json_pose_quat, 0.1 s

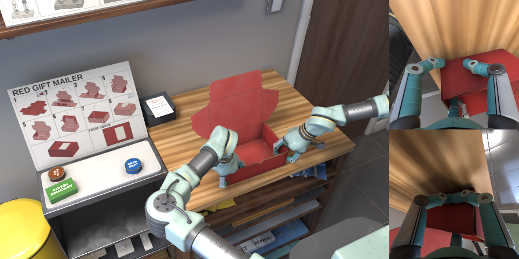R 574 -115 26, 36 26 -90, -53 85 4, 5, tips 0 -9 140, 9 -2 135, -2 13 143. L 564 113 32, 19 -21 -96, 92 39 10, 44, tips 0 28 145, 25 -14 146, -29 -17 146. Base. Camera -93 517 981, 66 -29 -69, -41 -91 -1
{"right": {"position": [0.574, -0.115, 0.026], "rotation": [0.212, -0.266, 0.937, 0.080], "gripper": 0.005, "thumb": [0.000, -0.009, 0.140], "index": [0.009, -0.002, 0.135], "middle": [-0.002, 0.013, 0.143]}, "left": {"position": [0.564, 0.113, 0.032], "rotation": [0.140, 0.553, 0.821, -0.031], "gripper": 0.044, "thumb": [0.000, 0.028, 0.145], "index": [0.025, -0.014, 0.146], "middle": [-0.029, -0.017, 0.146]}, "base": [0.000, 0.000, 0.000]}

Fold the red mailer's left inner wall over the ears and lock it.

{"right": {"position": [0.573, -0.114, 0.015], "rotation": [0.206, -0.271, 0.937, 0.081], "gripper": 0.004, "thumb": [0.000, 0.005, 0.132], "index": [0.002, 0.001, 0.133], "middle": [0.021, -0.012, 0.119]}, "left": {"position": [0.566, 0.114, 0.029], "rotation": [0.143, 0.557, 0.818, -0.033], "gripper": 0.008, "thumb": [0.000, 0.014, 0.140], "index": [0.007, -0.004, 0.138], "middle": [-0.009, -0.005, 0.139]}}
